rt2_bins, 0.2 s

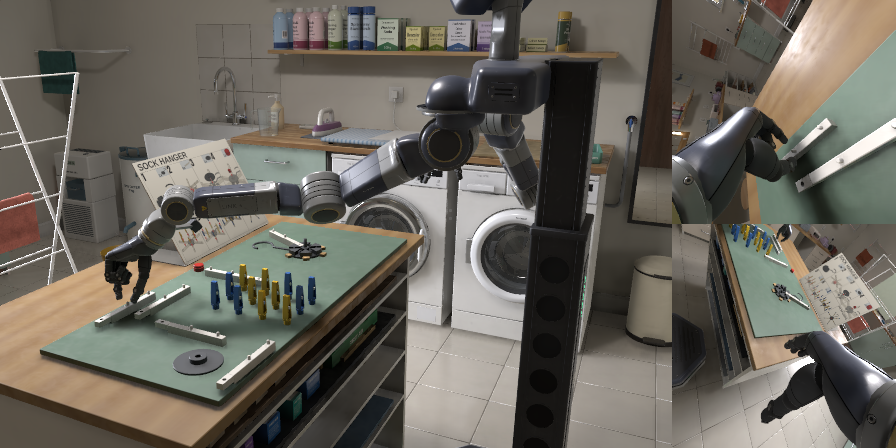R 270 -401 172, 0 0 -100, 71 71 0, 96, tips 15 -12 123, 21 106 124, 4 106 125, -13 107 122, -28 104 102. L 705 455 56, 0 34 -94, -100 0 0, 13, tips 15 -27 124, 15 -67 125, 6 -43 74, -10 -40 66, -21 -39 59. Base. Camera -248 1390 603, 42 -86 -30, -90 -43 -1

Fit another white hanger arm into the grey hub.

0 128 128 128 128 128 128 0 128 128 128 128 128 128 128 128 128 128 128 128 128 128 128 127 128 117 128 128 128 235 128 124 128 128 132 128 128 128 128 128 128 128 128 128 128 128 128 128
